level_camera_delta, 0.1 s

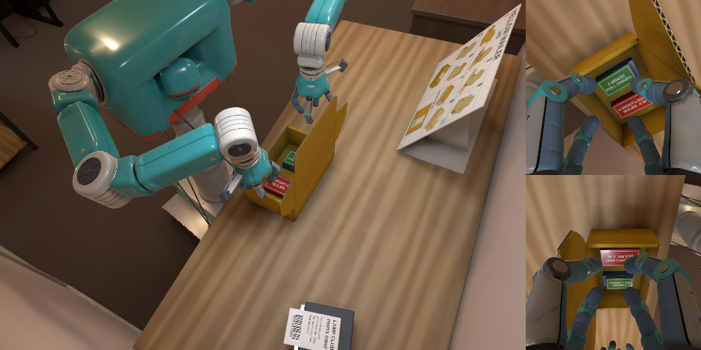R -90 705 439, 7 99 13, -22 -11 97, 34, tips 0 -24 123, 23 0 123, 0 23 123, -24 0 123. L 48 735 671, 0 100 -6, 95 -2 -31, 48, tips 0 31 123, 30 0 124, 0 -30 124, -31 0 124. Base. Camera 939, -10 83 54, 99 12 0

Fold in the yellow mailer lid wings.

R515493496500500500500t500500500i500500500m500500500r500500500 L514481515497531499489t500494500i494500500m500506500r506500500 B500500500
